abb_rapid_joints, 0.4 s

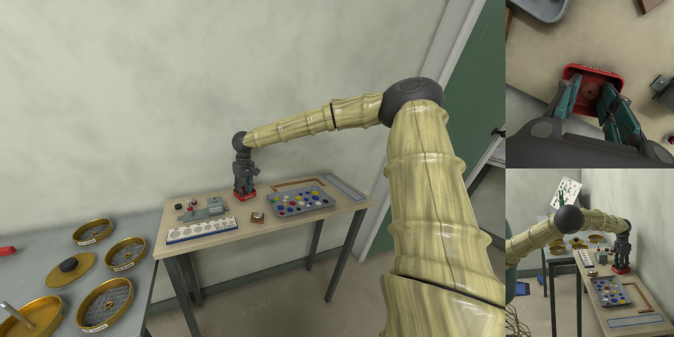R joints 137 39 39 104 -59 -68 33, 734 -249 23, 1 0 -100, -16 99 0, 38. Torso joints 436. Camera 135 -36 464, 82 -35 -46, -39 -92 0
MoveAbsJ [136.5,39.2,39.1,104.0,-58.6,-67.6,33.3], vmax, fine, tool0;
g_MoveTo 38.4;
Set_torso [435.8];

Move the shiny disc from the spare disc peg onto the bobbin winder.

MoveAbsJ [139.8,39.9,41.2,102.9,-56.1,-72.7,30.6], vmax, fine, tool0;
